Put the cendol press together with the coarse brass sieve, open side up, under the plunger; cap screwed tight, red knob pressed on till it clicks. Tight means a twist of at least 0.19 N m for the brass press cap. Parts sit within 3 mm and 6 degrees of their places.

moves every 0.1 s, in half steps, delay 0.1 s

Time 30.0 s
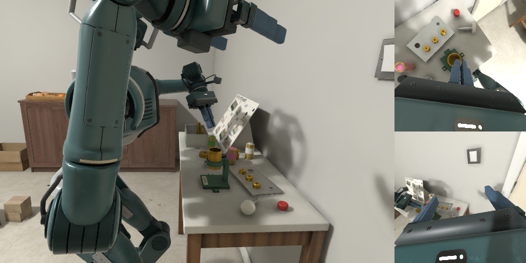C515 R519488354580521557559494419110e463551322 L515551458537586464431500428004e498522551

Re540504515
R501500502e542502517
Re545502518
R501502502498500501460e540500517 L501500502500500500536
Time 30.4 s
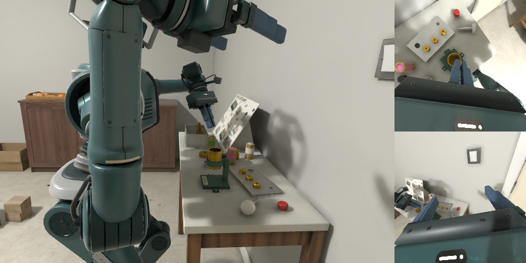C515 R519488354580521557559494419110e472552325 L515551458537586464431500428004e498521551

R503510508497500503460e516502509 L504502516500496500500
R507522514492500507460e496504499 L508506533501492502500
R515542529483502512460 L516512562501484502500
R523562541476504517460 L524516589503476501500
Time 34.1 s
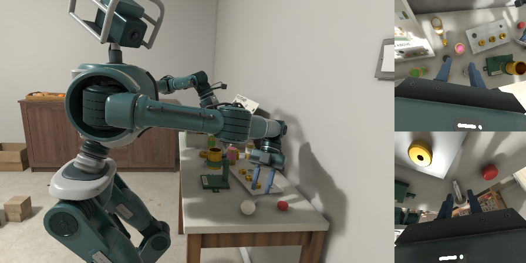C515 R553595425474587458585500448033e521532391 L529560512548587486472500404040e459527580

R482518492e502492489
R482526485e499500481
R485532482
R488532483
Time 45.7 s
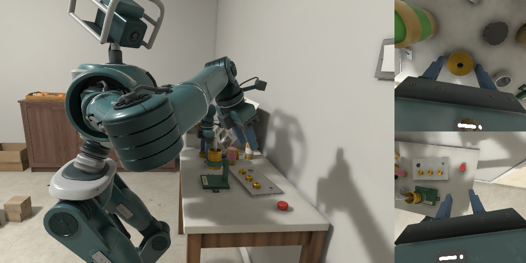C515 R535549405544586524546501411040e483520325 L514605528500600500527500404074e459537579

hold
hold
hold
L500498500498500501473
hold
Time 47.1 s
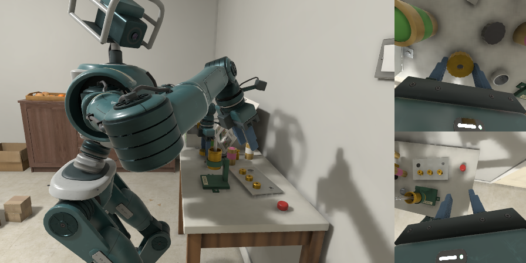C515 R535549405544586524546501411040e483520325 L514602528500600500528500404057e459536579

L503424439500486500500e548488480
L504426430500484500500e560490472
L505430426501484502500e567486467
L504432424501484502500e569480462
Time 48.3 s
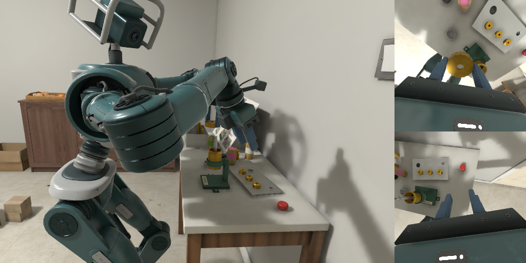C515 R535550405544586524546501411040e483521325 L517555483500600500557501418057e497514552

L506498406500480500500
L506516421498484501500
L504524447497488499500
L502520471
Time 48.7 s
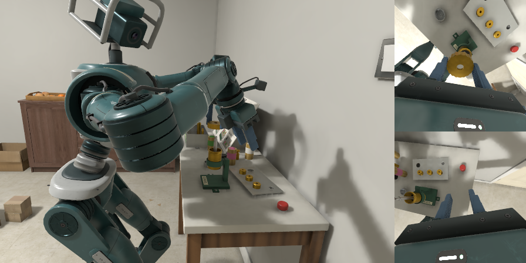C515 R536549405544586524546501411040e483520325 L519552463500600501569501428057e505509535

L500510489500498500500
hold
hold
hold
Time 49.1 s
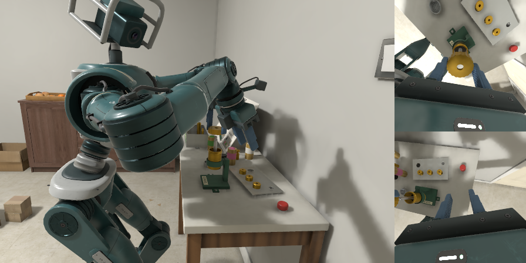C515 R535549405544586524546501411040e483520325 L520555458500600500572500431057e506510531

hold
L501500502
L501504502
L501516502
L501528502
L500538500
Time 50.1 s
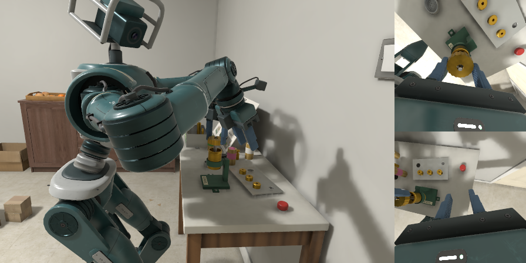C515 R535549405544586524546501411040e483520325 L520566458500600500571500430057e507516532

L500522500500532500500
L500516500497540499500
L500512500497540499500
L500508500500536500500
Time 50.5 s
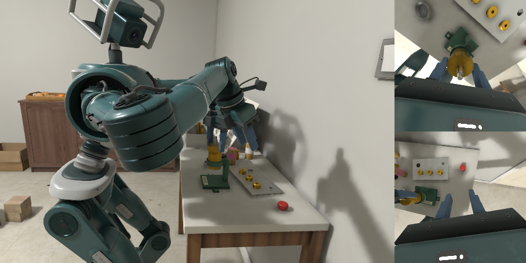C515 R535549405544586524546501411040e483520325 L520572458500600500555500417057e507520533

L500506500500530500500
L498504501500518500500
hold
hold
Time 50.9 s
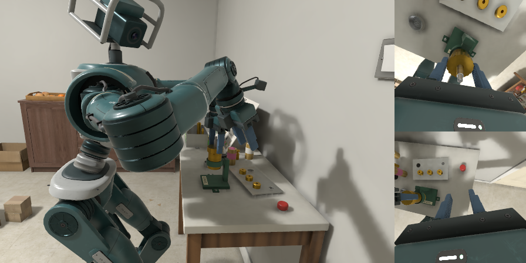C515 R535549405544586524546501411040e483520325 L520573458500600500537500407057e507521533

L498504501500542500500
L498504501499586498500
L498504501499602498500
L498504501497602499500
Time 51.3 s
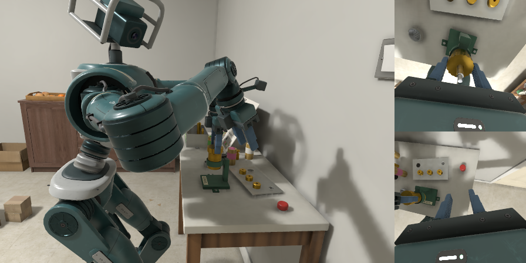C515 R535549405544586524546501411040e483520325 L520573458500600500505500400057e507521532

L498504501497602499500
L498504501497604497500
L499504503496604499500
L499504503497604499500e499502503
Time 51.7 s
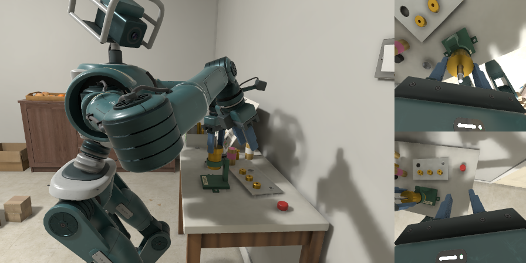C515 R535549405544586524546501411040e483520325 L520573458501600501434501425057e507522532

L499504503498604501500
L501504502498604501500
L501504502497602499500
L501502502497602499500
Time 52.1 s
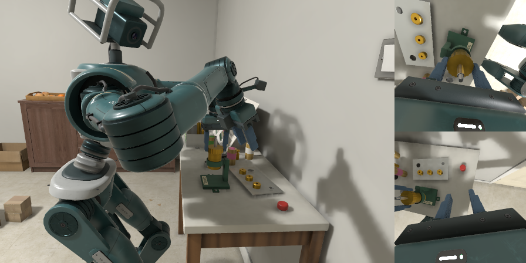C515 R535549405544586524546501411040e483520325 L520573458500600500400500493057e507523532

L501502502497602499500
L501502502499606498500
L501502502497604497500
L501502502497604497500
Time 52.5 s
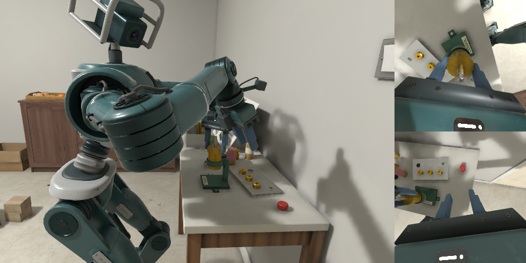C515 R535549405544586524546501411040e483520325 L520573458499600500424499565057e508524532

L501502502497602497500e499498503
L501502502497602497500
L503502501494602496500
L503502501495604498500
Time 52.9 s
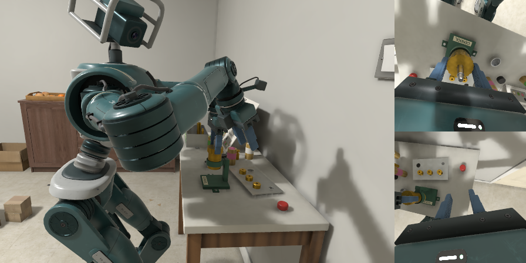C515 R535549405544586524546501411040e483520325 L520573458499600502491498600057e508524532

L503502501495604498500
L501502502494602500500
L500502500494602500500
L500500500496596501500
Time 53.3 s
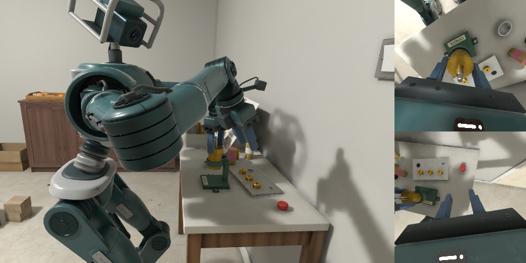C515 R535549405544586524546501411040e483520325 L520574458501600501564498577057e508525532

L500500500496562501500
hold
hold
hold
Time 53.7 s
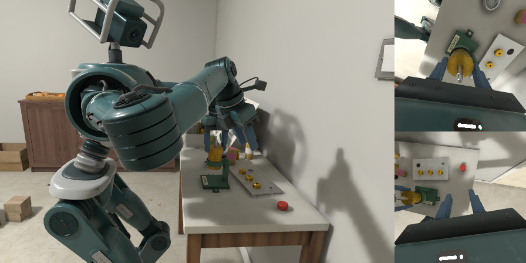C515 R535549405544586524546501411040e483520325 L520574458501600501591499541057e508525532

L500502500499500503510
L500502500499500503508
hold
L500500500
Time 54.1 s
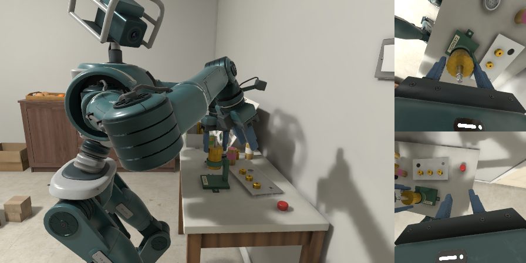C515 R535549405544586524546501411040e483520325 L520574458500600500591499541065e508525532

L500500500498478501500
L500500500501436502500
L500500500501406502500
L500500500501398502500
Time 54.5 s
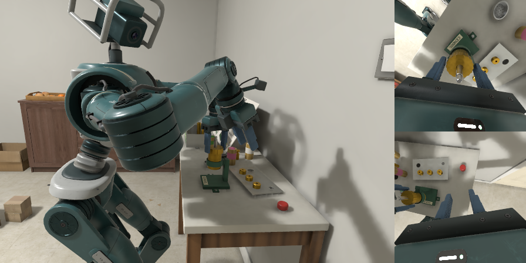C515 R535549405544586524546501411040e483520325 L520574458500600500574500567065e507525533

L500500500503398501500e502492499
L500500500503396501500
L500498500501396502500
L500500500501398502500
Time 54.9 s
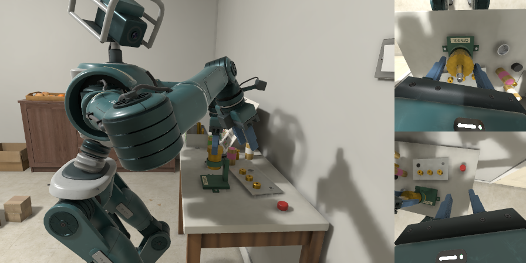C515 R535549405544586524546501411040e483520325 L520574458500600500515500599065e507524532

L500500500501396502500
L500500500501396502500
L500500500501396502500
L500500500501398502500
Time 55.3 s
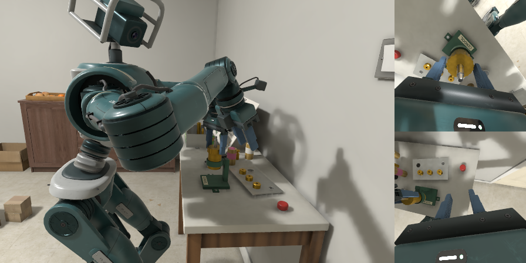C515 R535549405544586524546501411040e483520325 L520574458500600500434500575065e507524533

L500500500503396501500
L500500500503394501500e500490500
L500500500501396502500
L500500500501398502500
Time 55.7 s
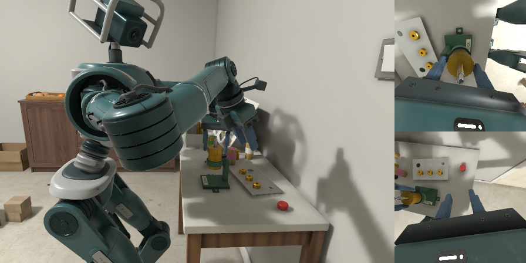C515 R535549405544586524546501411040e483520325 L520574458500600500400500506065e507523533

L500500500501398502500
L500500500501396502500
L500500500503396501500
L500500500503398501500
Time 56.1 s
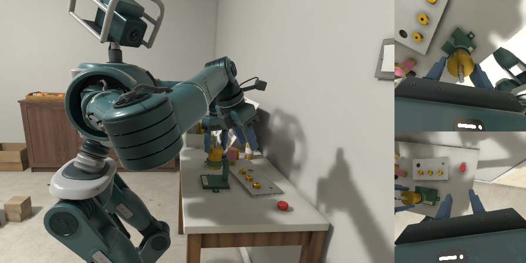C515 R535549405544586524546501411040e483520325 L520574458500600499424500435065e507523533

L500500500501396502500
L500500500501398502500
L500500500501396502500
L500500500503394501500
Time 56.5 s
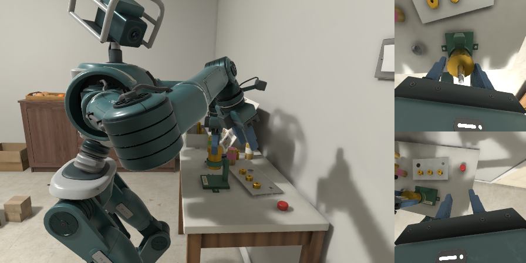C515 R535549405544586524546501411040e483520325 L520574458500600500492500400065e507522533

L500500500503396501500e501488496
L500500500501398502500
L500500500501420502500
L500500500501462502500
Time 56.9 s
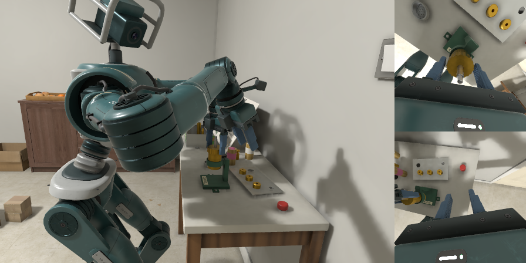C515 R535549405544586524546501411040e483520325 L520574458500600500563500422065e507521533

hold
hold
L500500500500500500482
hold
hold
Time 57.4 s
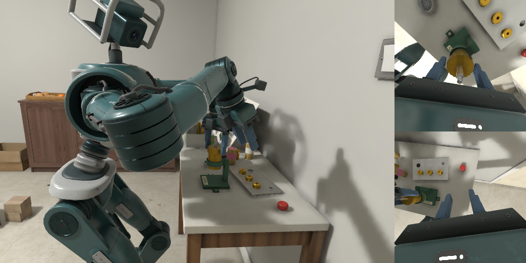C515 R535549405544586524546501411040e483520325 L520574458500600500570500429064e507520533

hold
hold
hold
L500500500500524500500
L500500500499566498500
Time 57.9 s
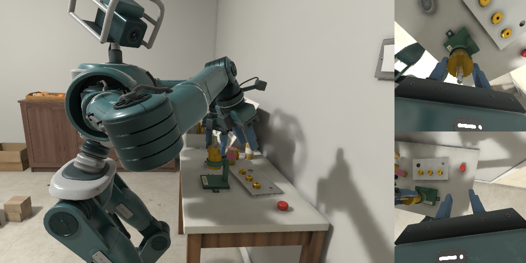C515 R535549405544586524546501411040e483520325 L520574458500600500570500429057e507520533

L500500500497594499500
L500500500497602497500
L500498500497604497500
L500498500495606498500
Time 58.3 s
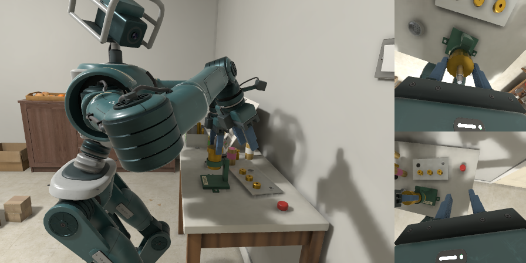C515 R535549405544586524546501411040e483520325 L520574458500600501517501402057e507521532

L498498501495606498500
L498498501495604498500
L498498501496604499500
L499498503496604501500
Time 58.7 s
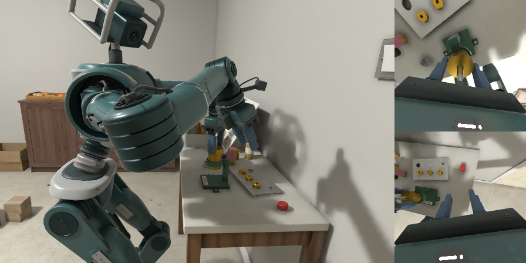C515 R536549405544586524546501411040e483520325 L520574458501600501450502413057e508522532

L499498503496604501500e497500510
L499498503496604501500
L499498503496604501500
L501498502498604501500
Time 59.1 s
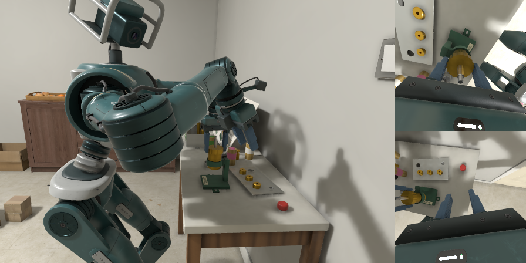C515 R535549405544586524546501411040e483520325 L520574458501600501401501483057e507523532

L501498502498604501500
L501498502498604501500
L501498502497604499500
L501498502499602498500
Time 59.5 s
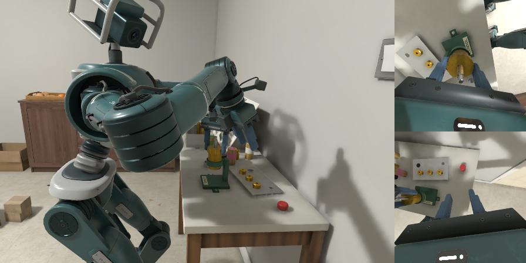C515 R535549405544586524546501411040e483520325 L520574458500600500419500558057e507524532

L501498502497604497500
L503498501497604497500
L503496501497604497500
L503496501495604498500e498494505
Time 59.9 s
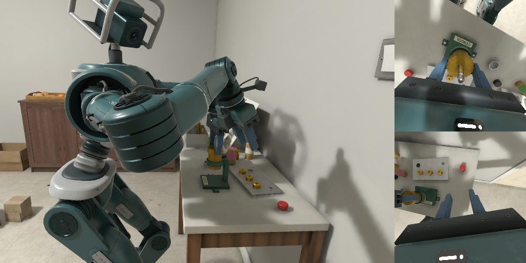C515 R536549405544586524546501411040e483520325 L520574458499600501473499596057e508525532

L503496501495604498500
L503496501493604498500
L502496499493604498500
L502496499494604500500
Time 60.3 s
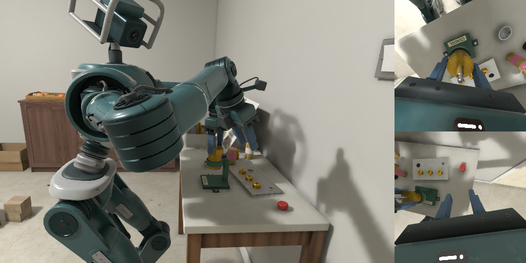C515 R535549405544586524546501411040e483520325 L520574458500600502557498582057e508524532

L502496499496580501500
L500496500496538501500
hold
hold
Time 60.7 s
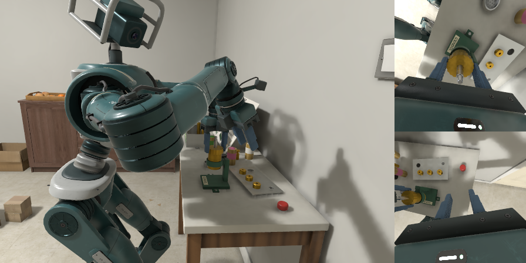C515 R535549405544586524546501411040e483520325 L520574458501600501592499540057e508525532

L500496500499500503510
L500496500499500503508
hold
hold
